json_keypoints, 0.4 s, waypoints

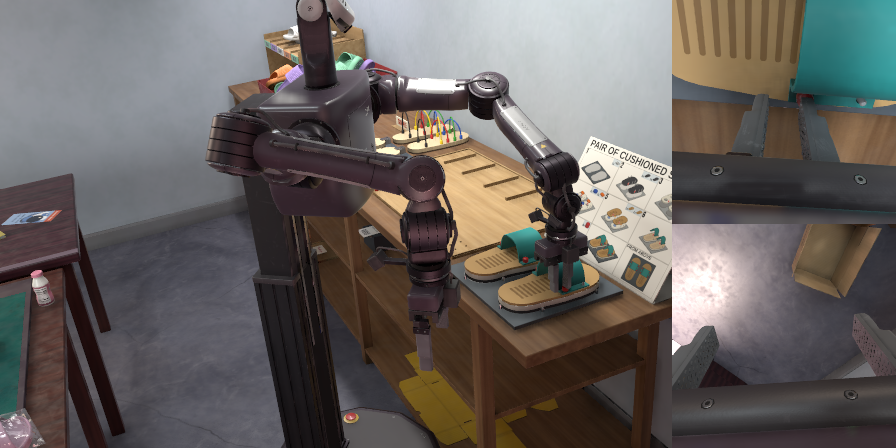R 388 -477 265, 0 0 -100, 0 100 0, 110. L 553 61 69, 0 0 -100, 77 64 0, 24. Base. Camera 643 -1427 953, -35 84 -42, 94 33 -13
{"right": {"points": [388.6, -477.1, 385.2, 388.3, -541.8, 265.0, 388.4, -411.8, 265.3]}, "left": {"points": [553.7, 60.9, 188.9, 570.2, 75.2, 68.8, 536.4, 47.1, 68.9]}, "base": [0.0, 0.0, 0.000]}

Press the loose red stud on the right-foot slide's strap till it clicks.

{"right": {"points": [387.6, -476.9, 385.7, 387.5, -541.6, 265.5, 387.5, -411.6, 265.8]}, "left": {"points": [547.0, 63.7, 168.3, 563.8, 77.9, 48.3, 530.0, 49.8, 48.3]}, "base": [0.1, 0.1, 0.000]}
